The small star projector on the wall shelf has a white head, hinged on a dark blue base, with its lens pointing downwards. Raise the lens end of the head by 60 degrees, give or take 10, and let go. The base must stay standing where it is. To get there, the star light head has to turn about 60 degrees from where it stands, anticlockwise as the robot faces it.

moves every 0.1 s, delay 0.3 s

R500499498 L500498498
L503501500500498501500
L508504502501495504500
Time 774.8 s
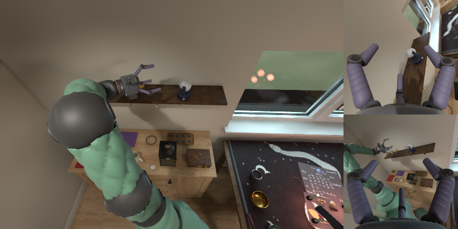C549 R578578270454512588587489547102e533555171 L479599390587507549544533417102e458552292

L515509505501490507500
L522513508502486511500
L527518510501484514500
L530521512501484516482
L531523513500485518500
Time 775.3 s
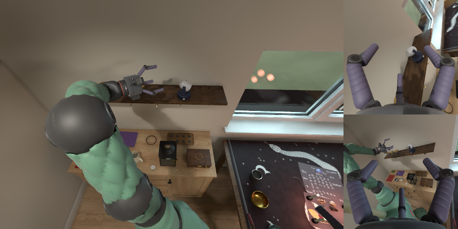C549 R578578270454512588587489547102e533555171 L482601391583511555548536420102e460551289

L531524514499486519500
L531525516498487520500
L530525517497489520500
L528524517496490521500
L526523518495491521500
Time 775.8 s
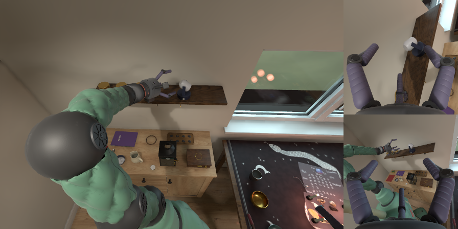C549 R578578270454512588587489547102e533555171 L495611398564528571554549432102e458550279

L522521517495492520500
L519519515495494518500
L514513512496495514500
L510509509496496511500
L505505506498497507500
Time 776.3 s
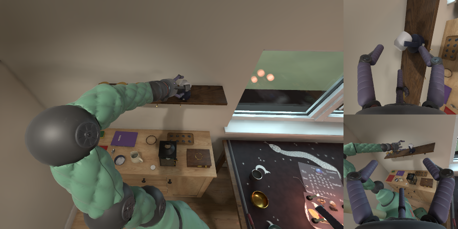C549 R578578270454512588587489547102e533555171 L506622405543549576547560435084e453553284

L502502502
hold
L499498498500500500500
hold
hold
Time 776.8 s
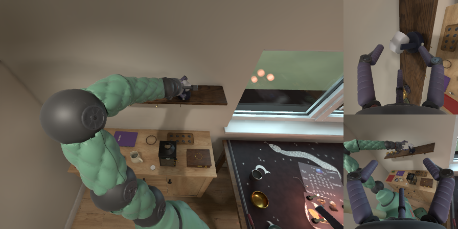C549 R578578269454512588587489547102e533555170 L509626409532557575542563434084e454552293

hold
L505505508500498500500
L511512517500497500500
L514520526500495500500
L514522530500495500500
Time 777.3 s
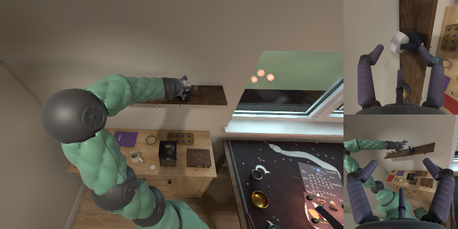C549 R578578270454512588587489547102e533555171 L510626409532557575542563434084e454552293

L511520527500496500500
L508515521
L504509513501499500500
L502504508
hold
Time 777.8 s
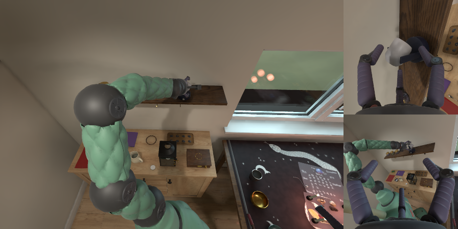C549 R578578270454512588587489547102e533555170 L515635420528558577546562436084e460557304

hold
hold
L500499499500500500471
hold
hold
hold
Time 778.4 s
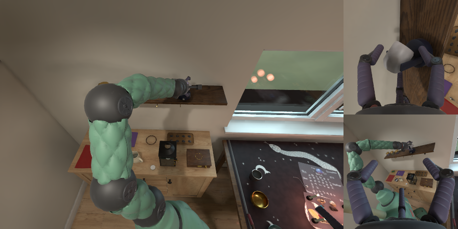C549 R578578269454512588587489547102e533555171 L516637423527557577546563437084e462560309

hold
hold
hold
hold
L499499498
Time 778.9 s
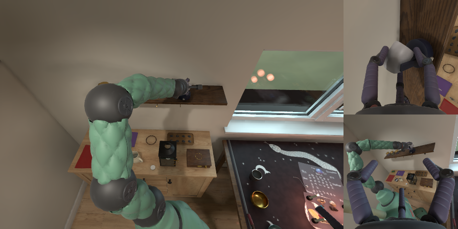C549 R578578269454512588587489547102e533555171 L516637423527557577546563437063e462560309

L499502498500500500504
L499505498
hold
hold
hold
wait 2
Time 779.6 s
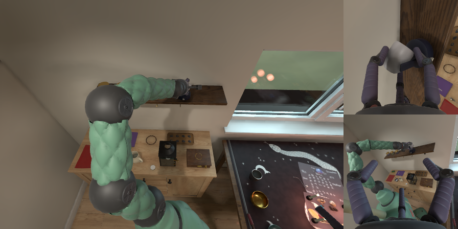C549 R578578270454512588587489547102e533555171 L516637424527557578546563438062e462561309

hold
L500505499498500496500
L500505499498500492500
L500505499496500485500
L501505498495500480500
L501505498494500477500
L501505498494500476500
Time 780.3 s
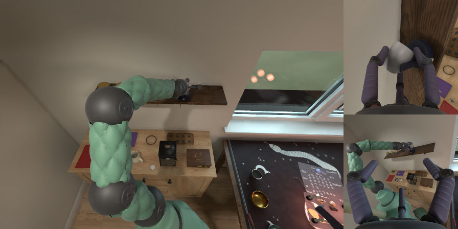C549 R578578270454512588587489547102e533555171 L516637424529556578549561438062e462562309

L501505498494500475500e503531488
L501505498494500475500
L501504498495500475500
L501504499495500475500
L501504499495500476500
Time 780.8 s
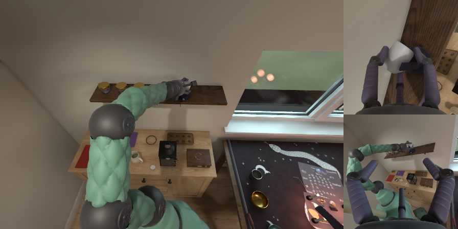C549 R578578270454512588587489547102e533555171 L516636424546548575564540435062e462570303

L501504499495501476500
L501504499495501475500
L502504499494500475500
L502504499494500475500
L502504499495500476500
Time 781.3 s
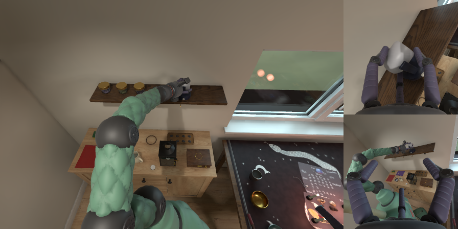C549 R578578270454512588587489547102e533555171 L517636424560534572573514433062e463579302

L502504498496500479500
L502504498496500483500
L501504498
hold
L501504498498500497500
